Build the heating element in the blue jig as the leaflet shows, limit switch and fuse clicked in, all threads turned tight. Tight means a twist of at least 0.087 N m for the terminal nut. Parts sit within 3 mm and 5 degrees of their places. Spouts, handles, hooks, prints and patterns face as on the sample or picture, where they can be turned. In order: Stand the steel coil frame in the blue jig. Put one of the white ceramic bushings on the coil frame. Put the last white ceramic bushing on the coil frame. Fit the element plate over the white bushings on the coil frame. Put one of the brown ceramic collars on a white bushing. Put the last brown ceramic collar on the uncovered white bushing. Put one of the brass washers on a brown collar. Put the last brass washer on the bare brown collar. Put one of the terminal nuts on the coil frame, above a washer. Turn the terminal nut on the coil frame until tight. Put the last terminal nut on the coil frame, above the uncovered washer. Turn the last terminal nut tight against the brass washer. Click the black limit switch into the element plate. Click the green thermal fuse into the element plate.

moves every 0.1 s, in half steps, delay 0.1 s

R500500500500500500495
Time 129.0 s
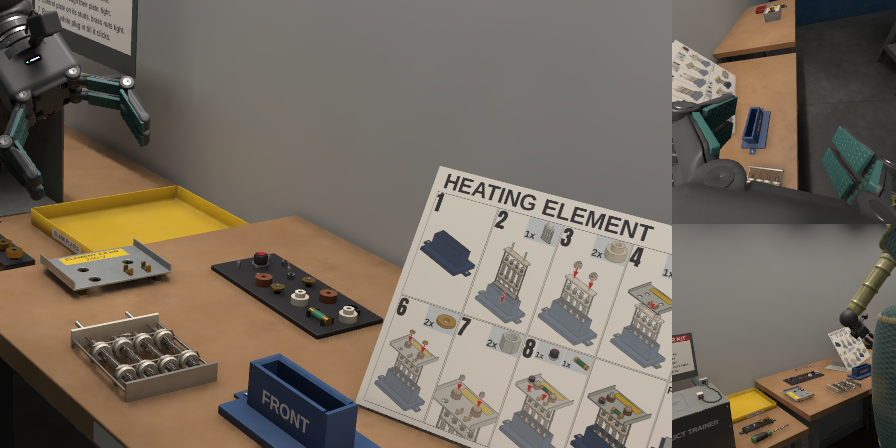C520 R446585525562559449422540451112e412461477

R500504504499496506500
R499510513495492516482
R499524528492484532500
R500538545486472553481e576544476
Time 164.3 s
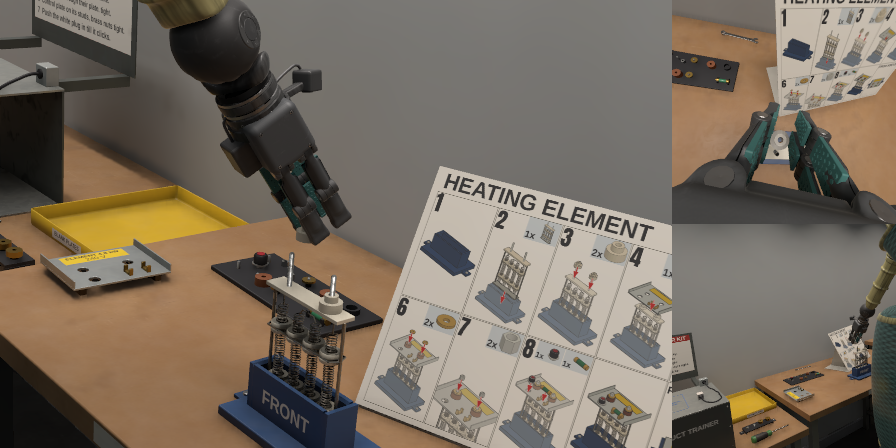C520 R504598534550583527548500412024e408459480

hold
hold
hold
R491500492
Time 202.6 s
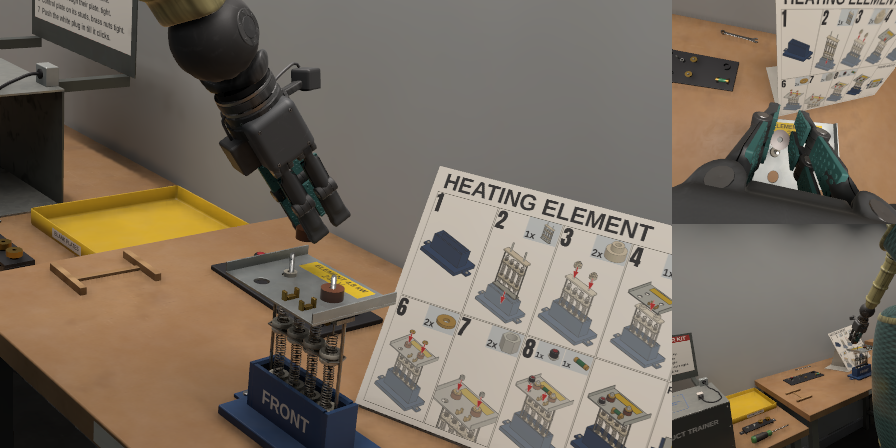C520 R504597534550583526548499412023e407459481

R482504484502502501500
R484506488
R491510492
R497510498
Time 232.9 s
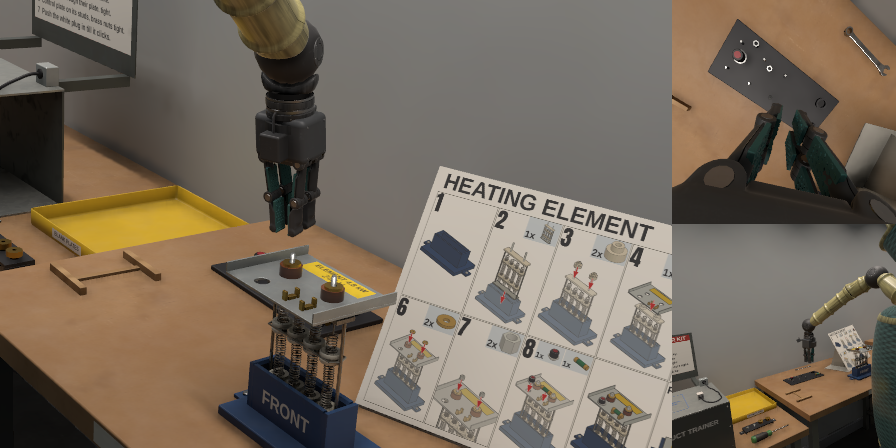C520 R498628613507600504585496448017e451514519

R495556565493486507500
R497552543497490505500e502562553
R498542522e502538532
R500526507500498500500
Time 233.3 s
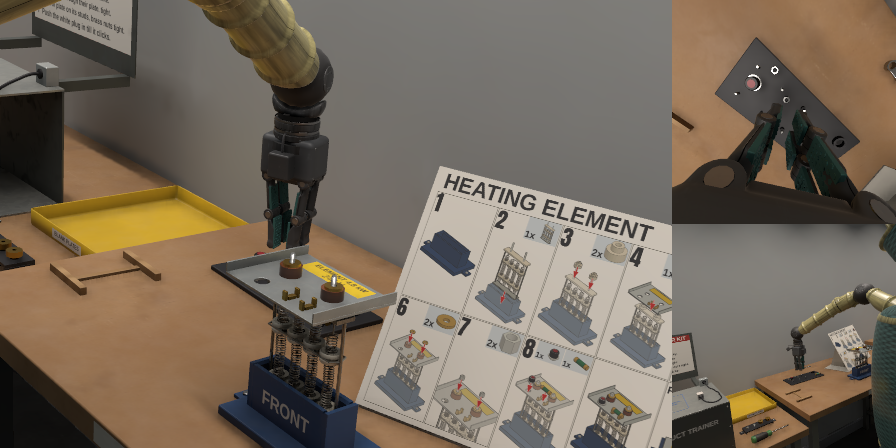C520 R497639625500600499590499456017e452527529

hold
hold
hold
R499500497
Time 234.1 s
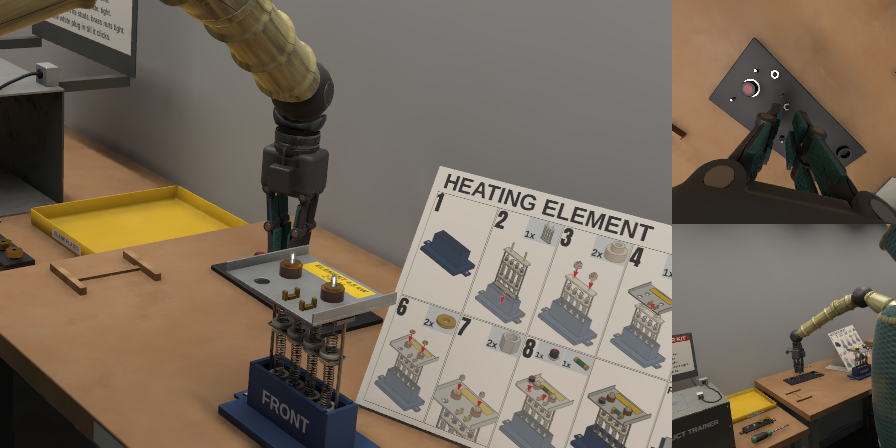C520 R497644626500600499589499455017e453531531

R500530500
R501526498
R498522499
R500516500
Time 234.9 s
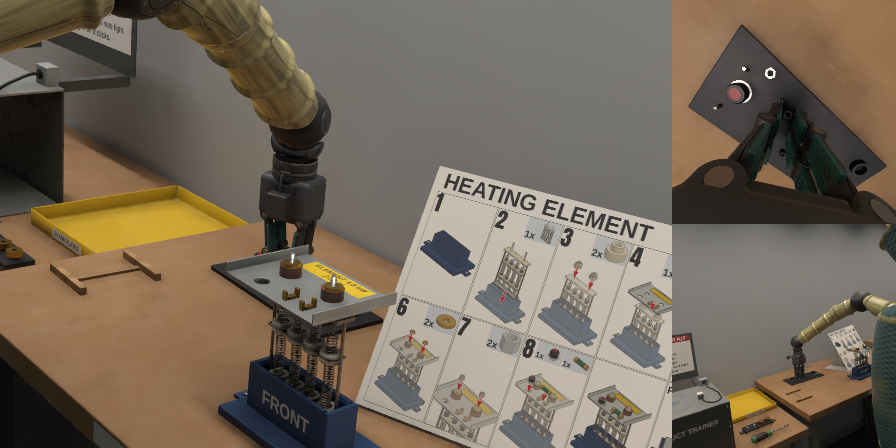C520 R498652625500600499589499454017e454535532

hold
hold
hold
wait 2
R500484500
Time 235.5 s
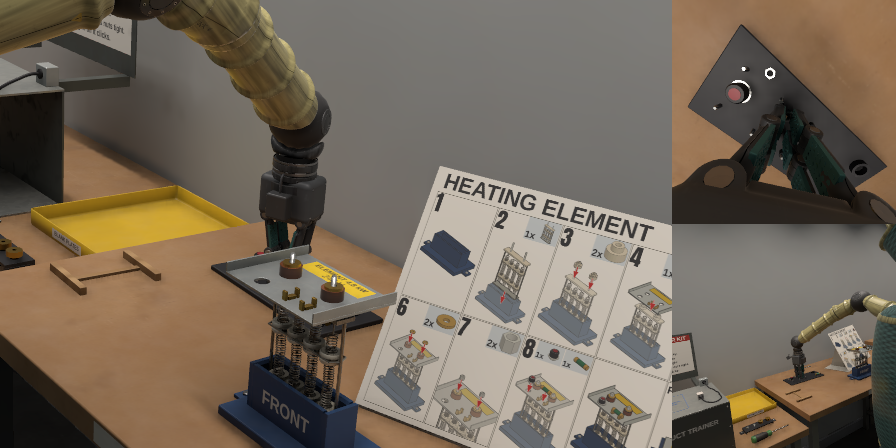C520 R498652625500600499589499454009e454536532

R498464499
R501442491500492500500e495460478
R503432476500480500500e499452467
R508430453500462500500e511448441
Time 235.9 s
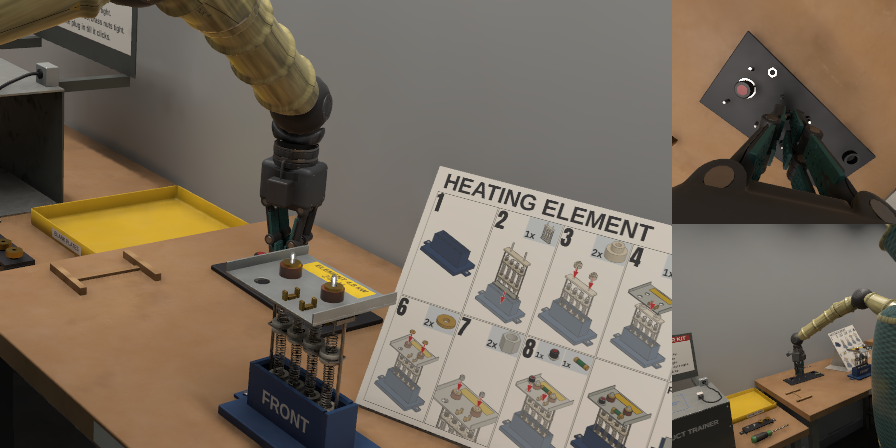C520 R498643624501600500591499458009e454528527

R513436430500444500500e523454420
R516442418499434502500e527460406
R517448412499428502500e528468402
R517450412499426502500
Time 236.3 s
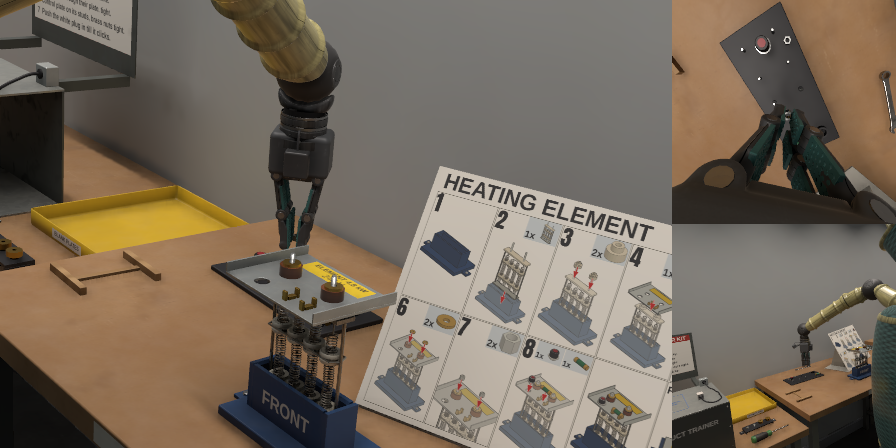C520 R500631611501600500600499493009e457520513

R516450413497428501500
R517450412498428499500
R517450412500426500500
R515450411499426502500e511488399
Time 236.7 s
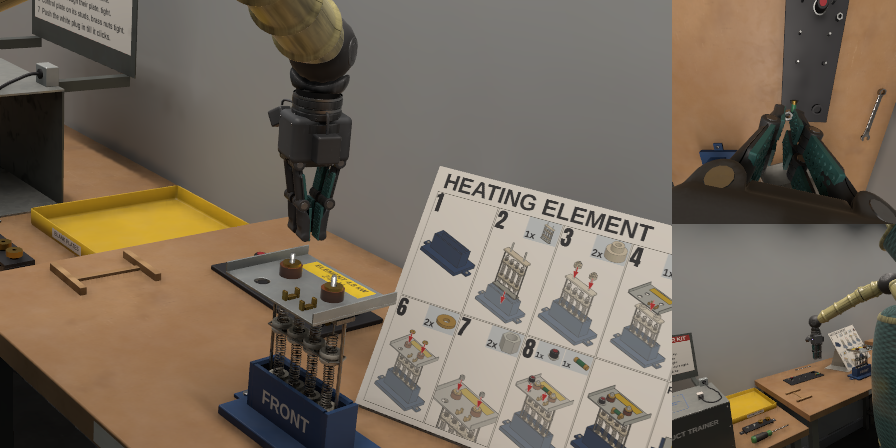C520 R503621592501600500589499546009e462515491

R517452412497428501500
R516460409497428501500
R516466406497428501500
R518470403500428500500
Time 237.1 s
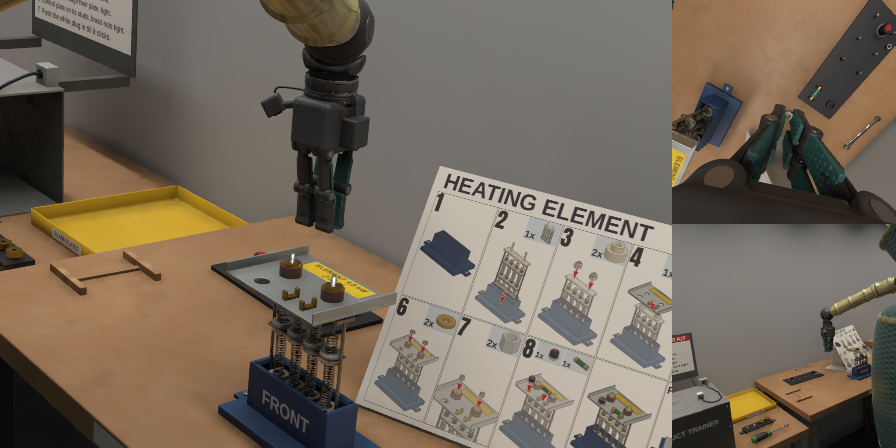C520 R507610570501600500545500589009e465514462

R519474401500428500500
R518474403497426501500
R517474405497426501500e491514408
R517472405497428501500
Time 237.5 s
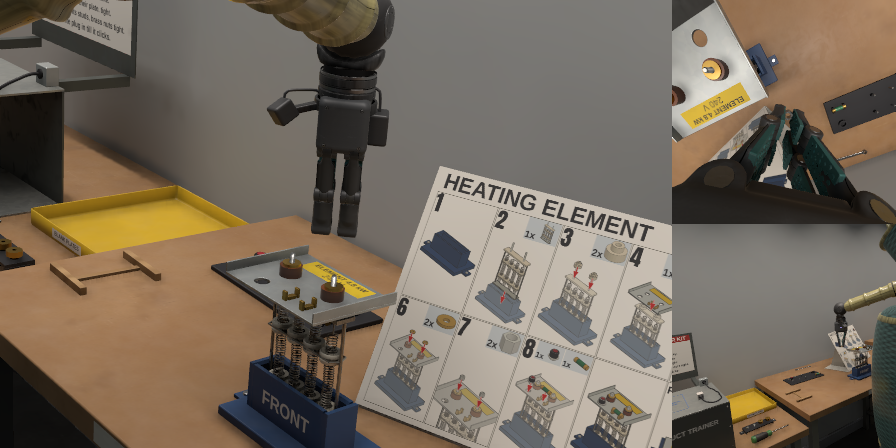C520 R511604548501600500491500600009e464518440

R518474403498428499500
R517476407498430499500
R515484415497438501500
R509500447497458501500
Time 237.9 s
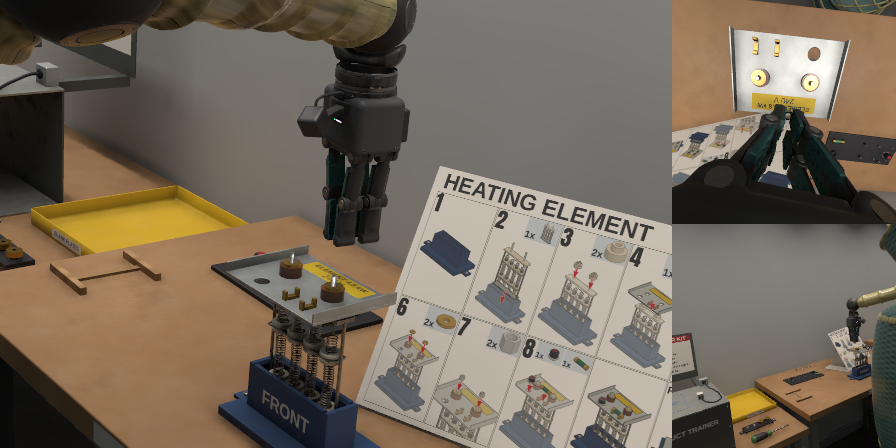C520 R514599528501600500442501582009e461523421

R504516479499480502500
R499514497
R499506502
hold
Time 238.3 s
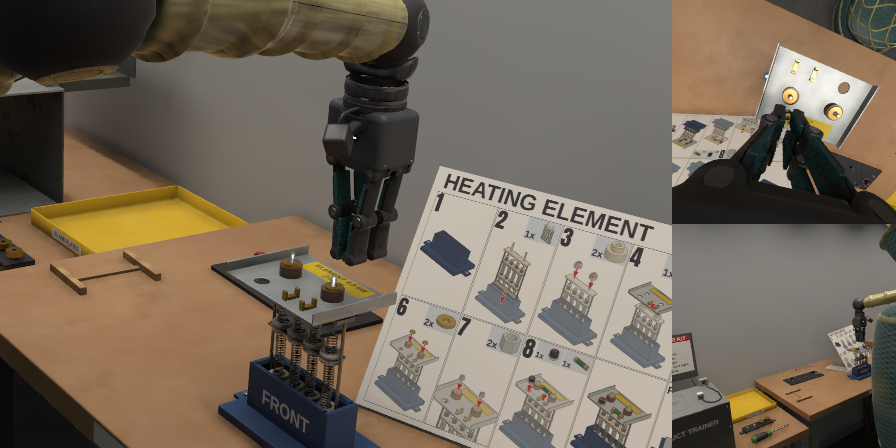C520 R515601523500600500431500572009e461525418

hold
hold
hold
R499498502
hold
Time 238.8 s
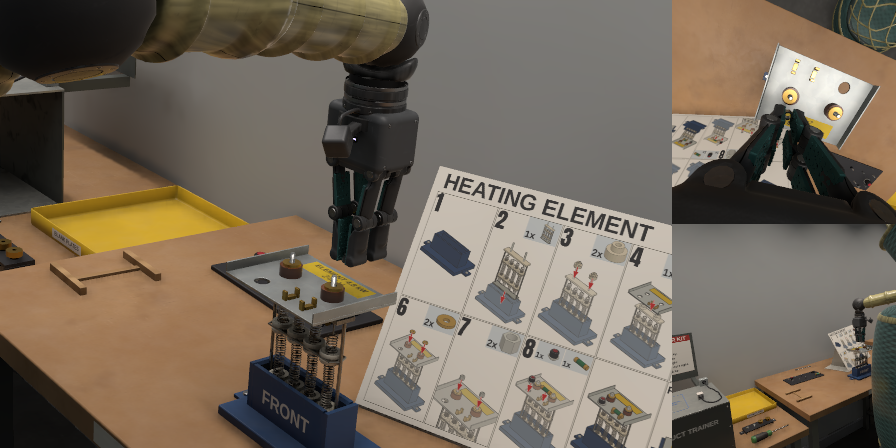C520 R515601523500600500431500573009e461525418

hold
R499498502
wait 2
Re502508497
Re508528491
Re511542486
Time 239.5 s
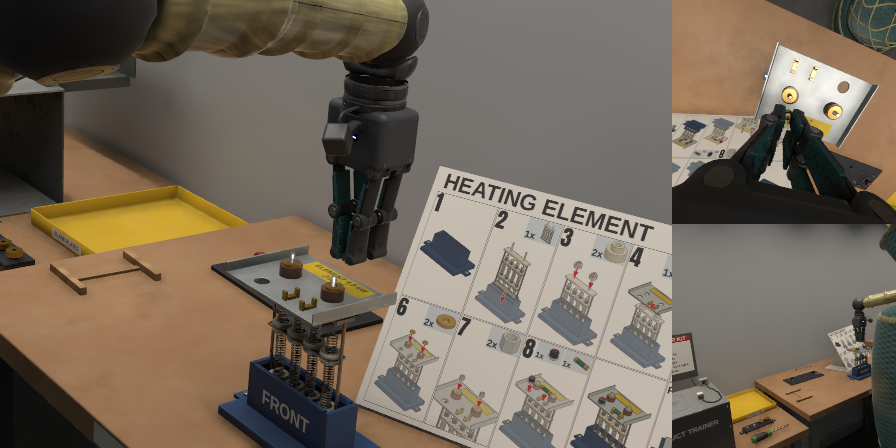C520 R515600523500600499431501573009e462527418

Re513548487
Re514548490
Re512546491
Re511546490
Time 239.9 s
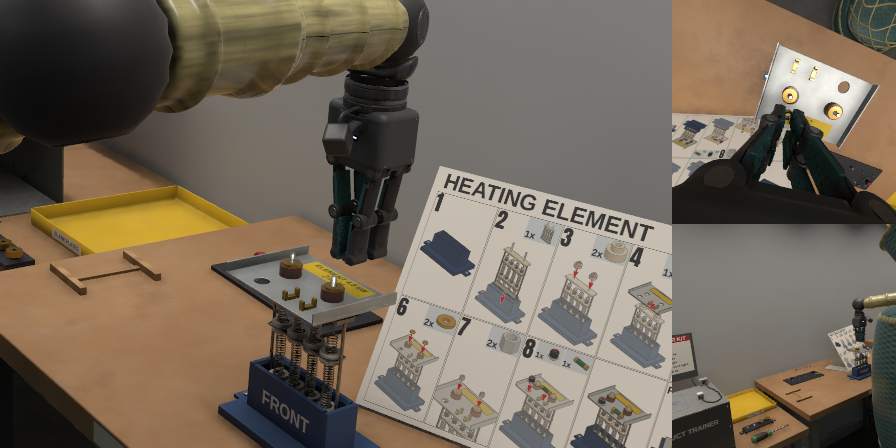C520 R515600523500600499431501573009e464537415

R497502501e510546492
Re510546495
R499500502e509544496
Re510544499
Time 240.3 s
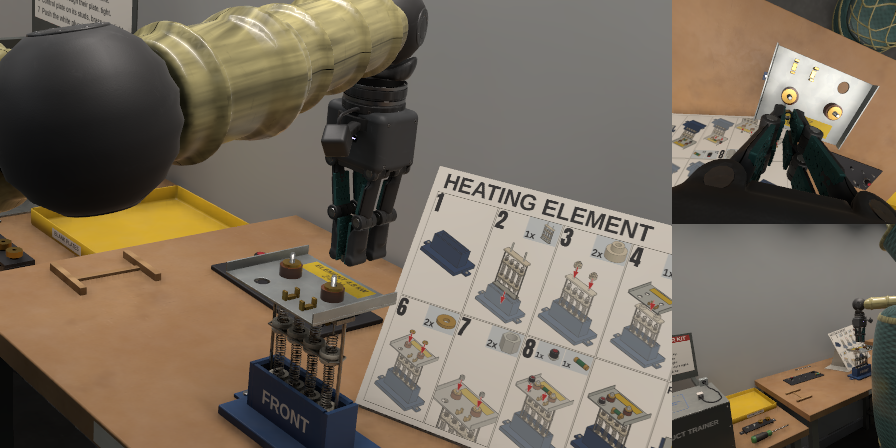C520 R515601523500600499431501573009e467547414

Re508544498
Re509546501
Re507544500
Re508544503
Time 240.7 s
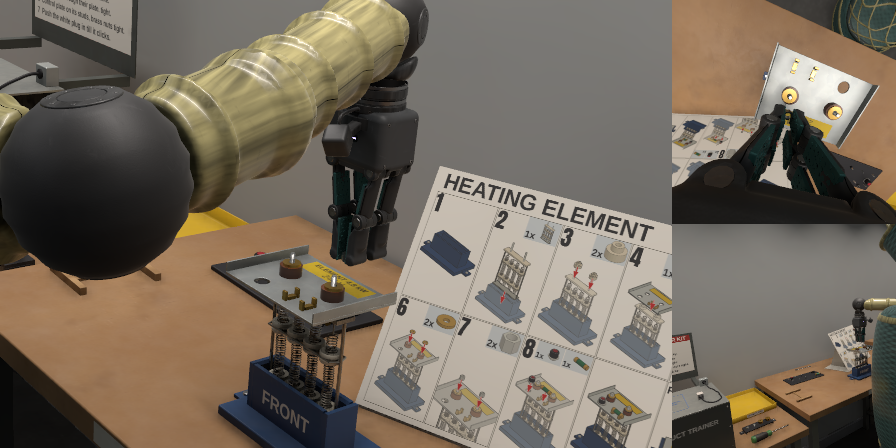C520 R515600523500600499431501573009e468555414

Re507540504
Re505538503
Re506542506
Re506546506
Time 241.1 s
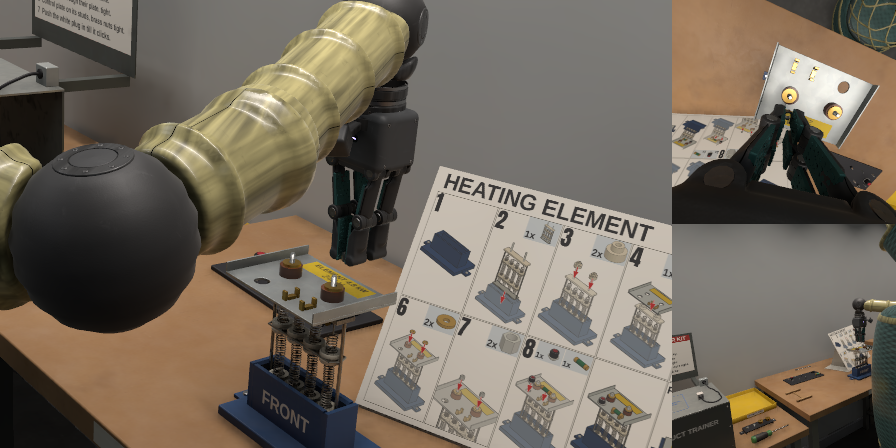C520 R515600523500600499431501573009e470566415

Re504540505
Re502520504
R497500501
hold
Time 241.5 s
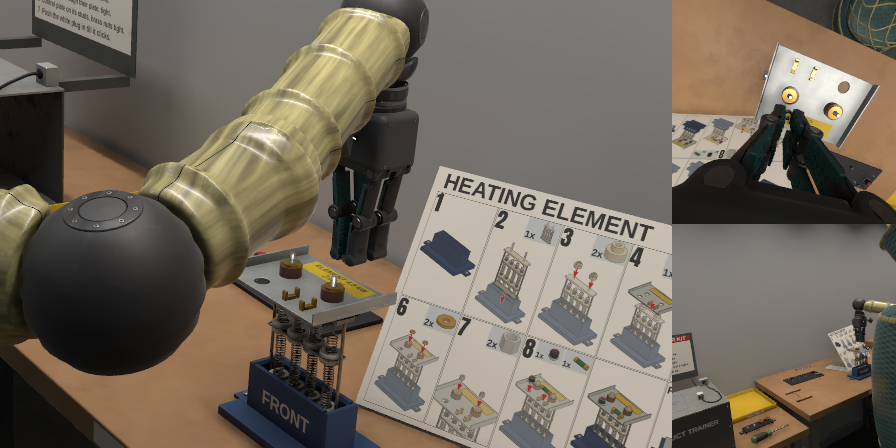C520 R515601523500600499431501573009e470571416

hold
hold
R494502494
R489504488
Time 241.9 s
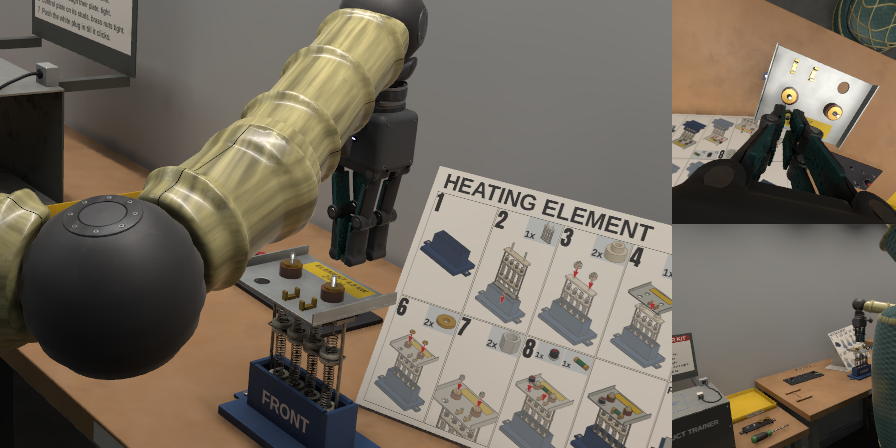C520 R515601522500600499431501573009e470571415

R486506484
R488506485
R493506493
R497506498
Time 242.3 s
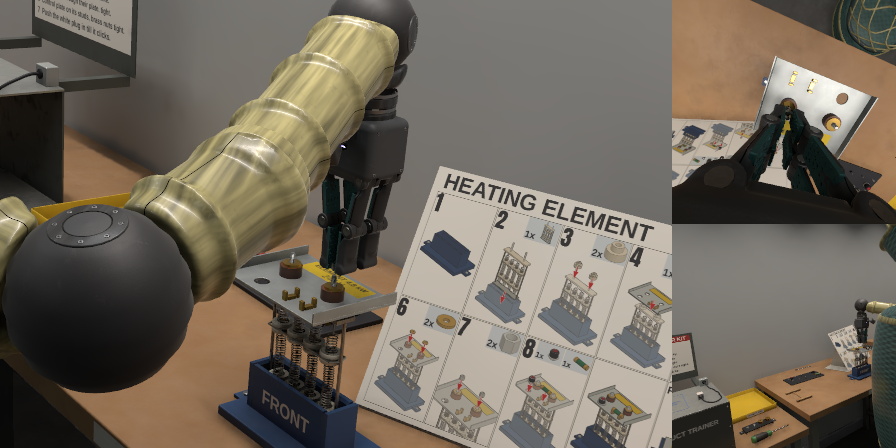C520 R513602520501600499431501573009e469572412

R497506501
R499506502
R500506500
R500508500501500498500
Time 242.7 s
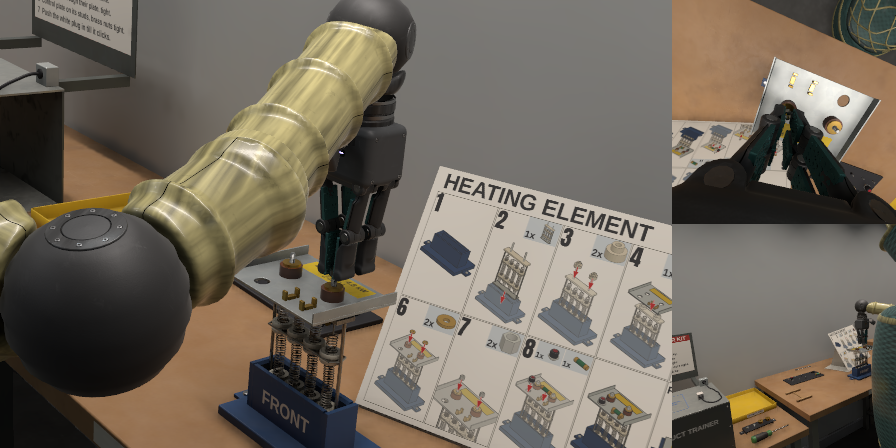C520 R513604519500600499431501573009e469572411

R499508502
R499508502
hold
hold
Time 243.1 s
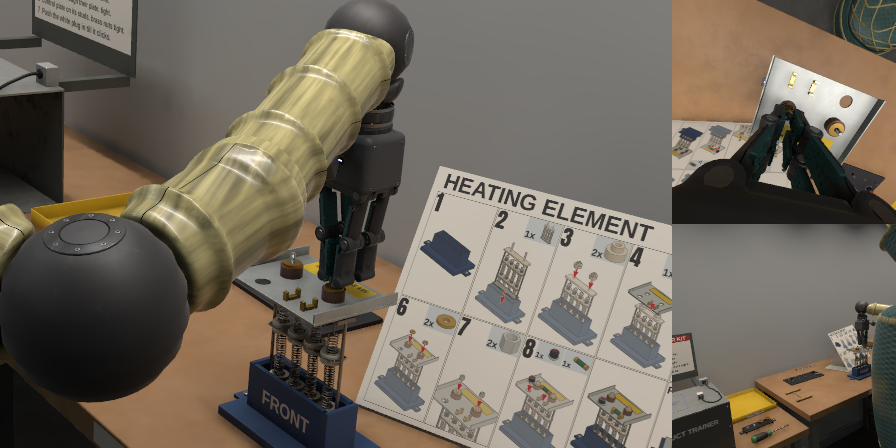C520 R513605520501600500431501573009e468573411

R501502498500522500500e499508497
R503502495500550500500
R504502490499576502500
R503502488499594502500e497498493
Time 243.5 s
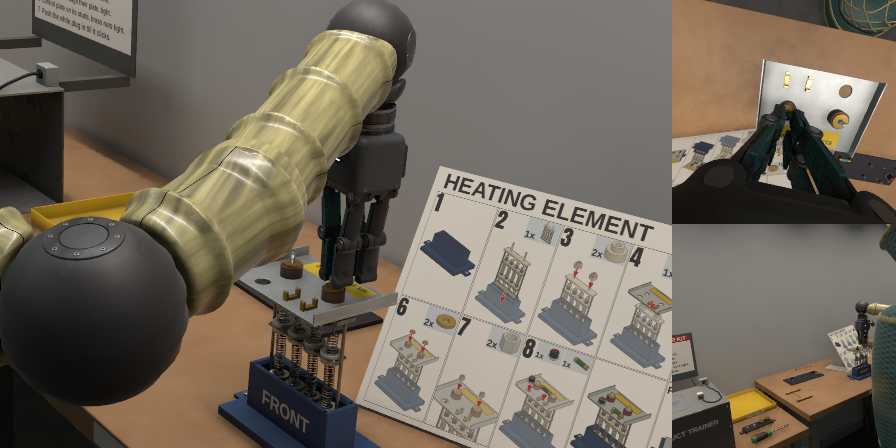C520 R513605518501600499459501591009e468573410

R501502487499602502500e497504493
R500502486500604500500e494504487
R497500486500604500500e494502487
R494500487499604502500
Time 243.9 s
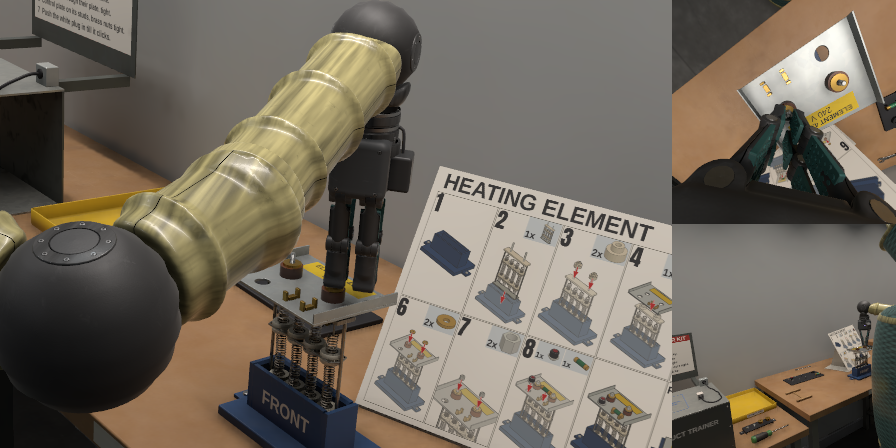C520 R513605515500600500535500594009e467573408

R493500489499602502500
R489500491497600501500e495496490
R488500493497598501500e497502493
R487500494499598502500e495502490
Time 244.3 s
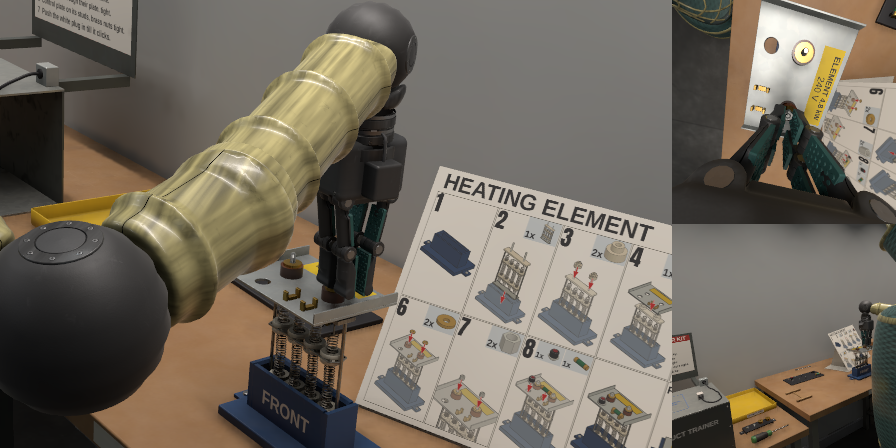C520 R511605513500600499590501544009e466573406

R486500496499600502500e495498490
R487500499499598502500e497502493
R486500503499598502500e497500493
R485500505499598502500e500498500
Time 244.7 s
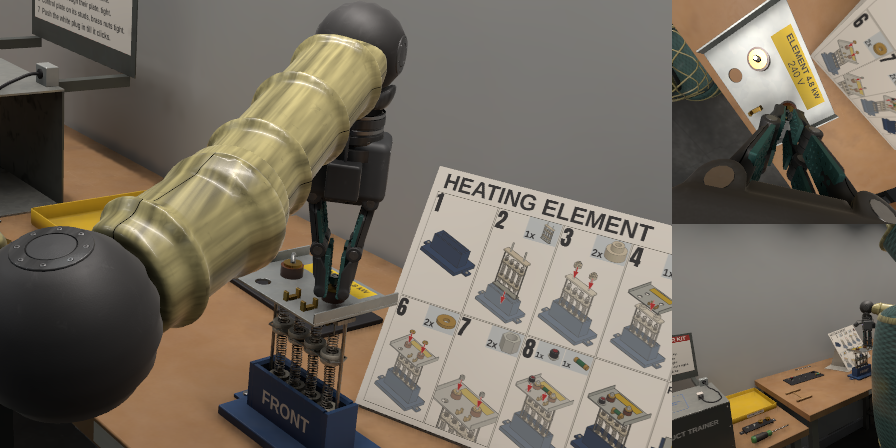C520 R509606513499600500596501472009e465573404

R487500506500598500500e498498496
R489500510500598500500e500498500
R491500511499600502500e502500504
R493500512499600502500e502498504
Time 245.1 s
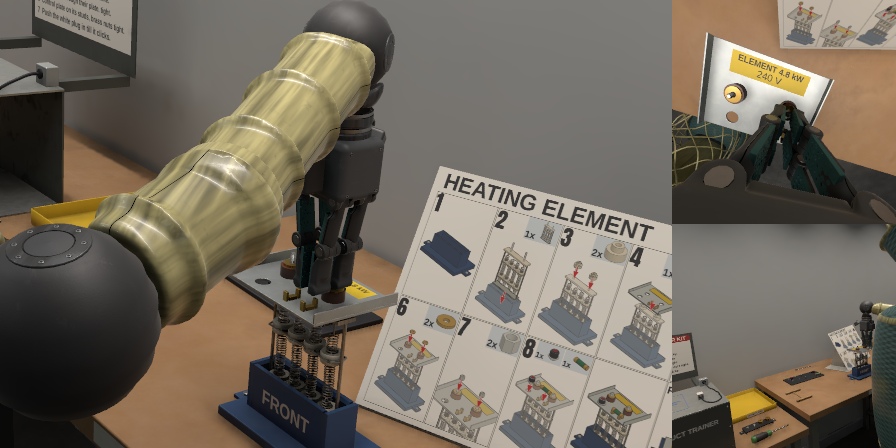C520 R506606514499600501551501414009e465572404

R494500513499598502500e503494507
R496500514499598502500e505500510
R500500514500600500500
R503500514500602500500
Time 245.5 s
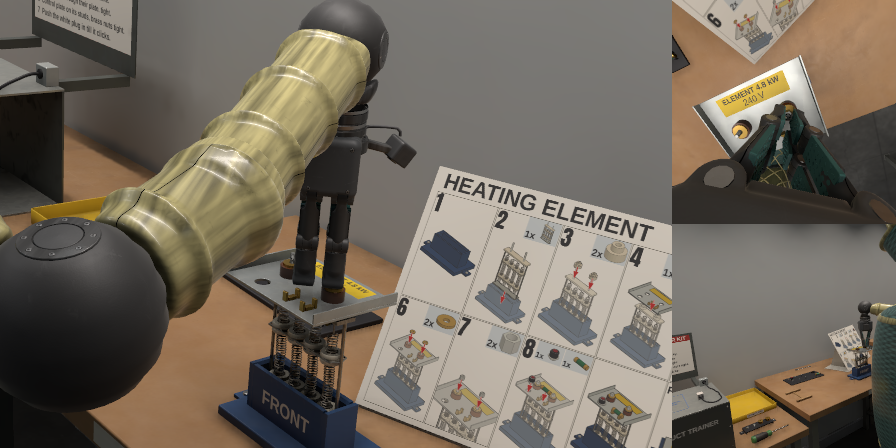C520 R506606517500600501489501401009e466572406

R504500512500602500500e506498513
R509500512500602500500e505502510
R510500511499604502500e506498513
R511500509499604502500e506496513
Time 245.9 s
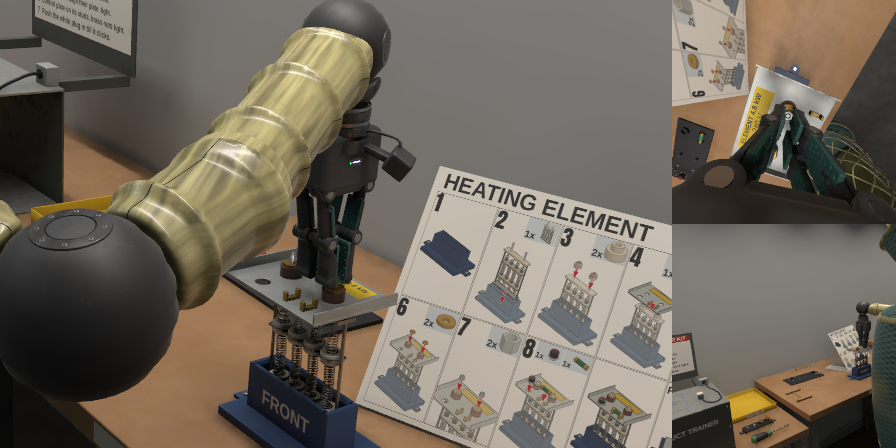C520 R507606520500600501416501445009e467571409

R513500506500600500500e503498507
R510500504500584500500e503496507
R506500501500562500500e500498500
R504500500500534500500
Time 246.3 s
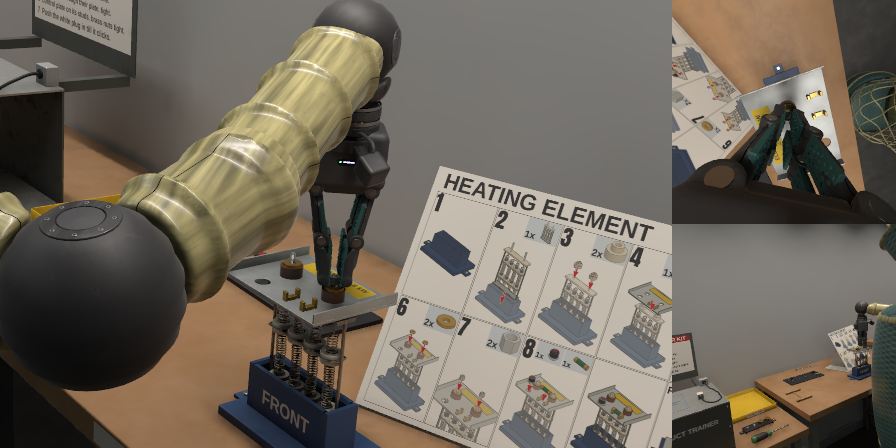C520 R510606521501600501400501504009e468570410

hold
hold
hold
R499500502500500500510
R499500502500500500507
